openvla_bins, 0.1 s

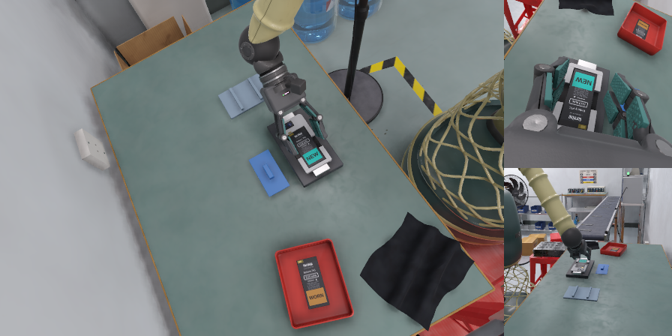R 122 -67 750, 46 83 30, -87 49 -2, 64. Camera 770, -18 -35 -92

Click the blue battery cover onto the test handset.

116 135 127 128 128 128 149
